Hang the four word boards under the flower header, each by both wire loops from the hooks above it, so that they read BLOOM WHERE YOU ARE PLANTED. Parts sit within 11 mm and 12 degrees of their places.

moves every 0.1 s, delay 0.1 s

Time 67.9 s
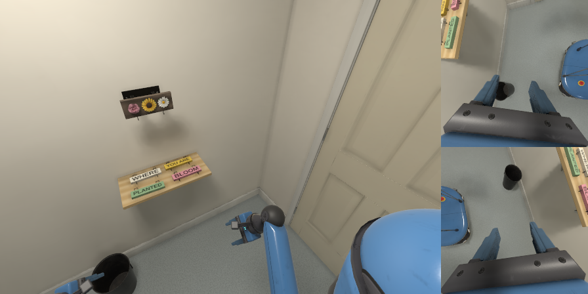C537 R509689349446582521469458585063e543664258 L402690303522582553541542419064e444664215 E477537

B536489505
B537489504
B539488504
B540488504
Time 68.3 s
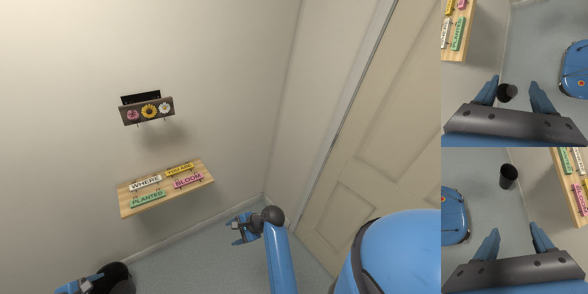C537 R509689349446582521469458585063e543664258 L402690303522582553541542419064e444664215 E477537

B541487505
B541487505
B542487505
B543488505
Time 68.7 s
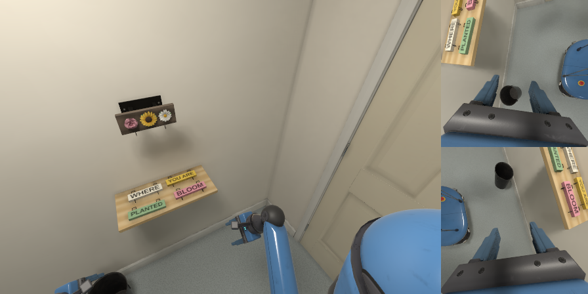C537 R509689349446582521469458585063e543664260 L402690303522582553541542419064e444664217 E477537

L500500500 B543487505
B543487505
B542487505
B542487504
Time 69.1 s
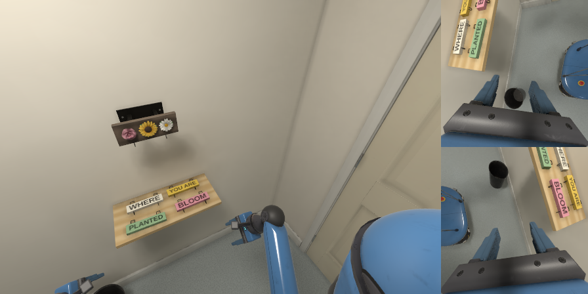C537 R509689349446582521469458585063e544664257 L402690303522582553541542419064e444664215 E477537

R500500499 B541487504
B541488505
B540488505
B538488504
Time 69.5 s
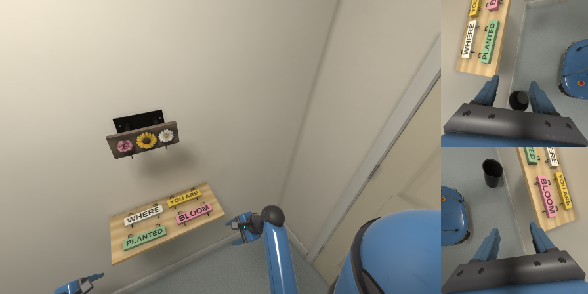C537 R509690349446582521469458585063e543664257 L402690303521582553541542419064e444664215 E477537

B536489504
B535490504
B534490504
B531490504
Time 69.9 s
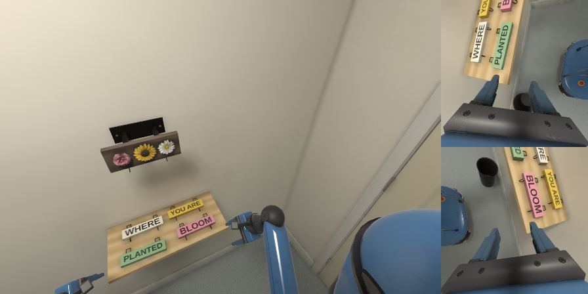C537 R509690349446582521469458585063e543664258 L402690302522582553541542419064e444664215 E477537

B529491503
B527492503
B525493503
B522493502
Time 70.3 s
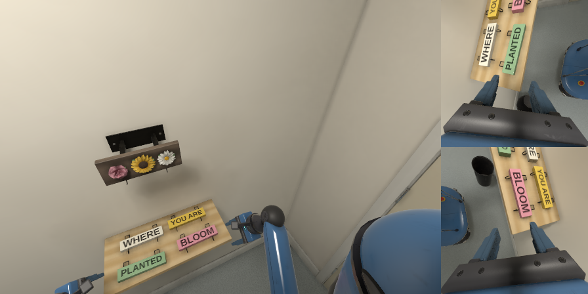C537 R509690349446582521469458585063e543664258 L402690302522582553541542419064e444664215 E477537

B520494502
B517495502
B514496502
B511496501
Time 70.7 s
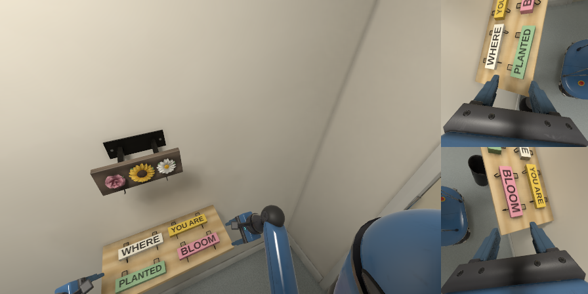C537 R509690348446582521469458585063e543664259 L402690302522582553541542419064e444664216 E477537

B508497501
B505498501
hold
hold
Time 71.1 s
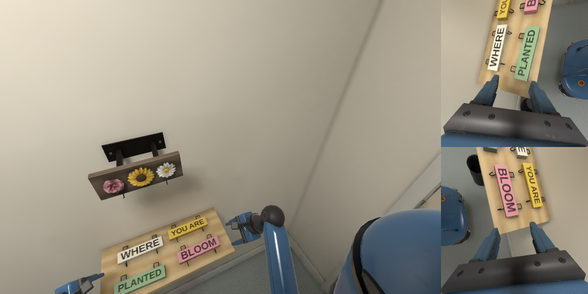C537 R509690349446582521469458585063e543664259 L402690302522582553541542419064e444664217 E477537

hold
E506504
E527518
E556537
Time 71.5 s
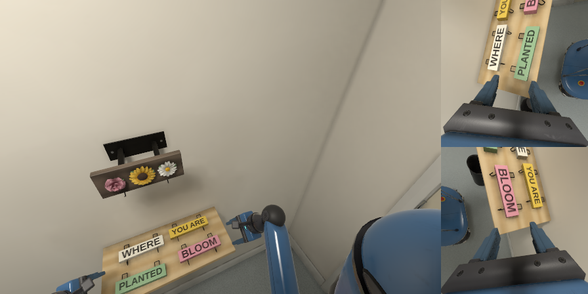C537 R511689349447582522470458586063e544664259 L403689304522582553540542418064e444664218 E477538

E579553
E583555
E563542
hold
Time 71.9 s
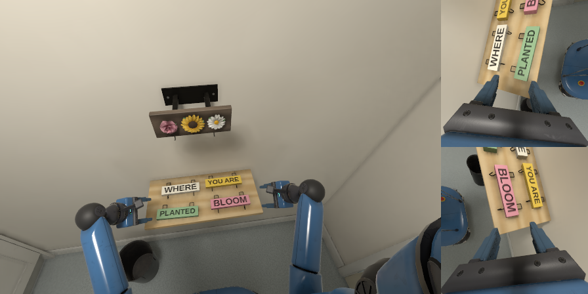C549 R548685340456582537498458591063e551659245 L432685331538582543512542410064e443659237 E495549

hold
hold
hold
hold
hold
